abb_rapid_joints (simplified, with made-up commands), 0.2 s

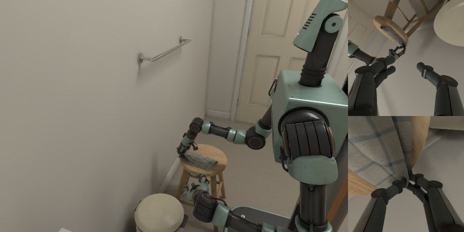R joints 10 3 86 2 -76 -59, 559 -259 475, 36 -1 -93, 48 86 17, 0, tips 0 -5 146, 12 8 147, -12 5 148. L joints -21 12 118 -110 66 50, 394 85 602, 38 -82 -42, 70 56 -45, 45, tips 0 32 145, 12 -31 147, -12 -30 147. Torso joints 447. Camera 230 792 1311, 30 -83 -47, -94 -35 1
T_ROB_R: MoveAbsJ [10.5,2.9,86.2,2.1,-75.7,-59.1], v10, fine, tool0;
T_ROB_R: g_MoveTo 0.0;
T_ROB_R: Set_thumb [0.0,-4.8,145.7];
T_ROB_R: Set_index [11.5,8.4,146.9];
T_ROB_R: Set_middle [-11.5,4.8,147.9];
T_ROB_L: MoveAbsJ [-20.8,11.5,118.2,-110.3,65.9,50.0], v10, fine, tool0;
T_ROB_L: g_MoveTo 45.0;
T_ROB_L: Set_thumb [0.0,31.7,145.4];
T_ROB_L: Set_index [11.5,-30.6,146.7];
T_ROB_L: Set_middle [-11.5,-30.1,146.5];
Set_torso [447.3];

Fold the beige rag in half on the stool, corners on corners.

T_ROB_R: MoveAbsJ [7.4,8.4,91.0,11.7,-76.3,-58.1], v200, fine, tool0;
T_ROB_R: g_MoveTo 0.1;
T_ROB_R: Set_thumb [0.0,4.7,141.4];
T_ROB_R: Set_index [11.5,1.4,144.0];
T_ROB_R: Set_middle [-11.5,-5.4,143.5];
T_ROB_L: g_MoveTo 45.1;
T_ROB_L: Set_thumb [0.0,31.9,145.1];
T_ROB_L: Set_index [11.5,-30.6,147.0];
T_ROB_L: Set_middle [-11.5,-30.2,146.4];
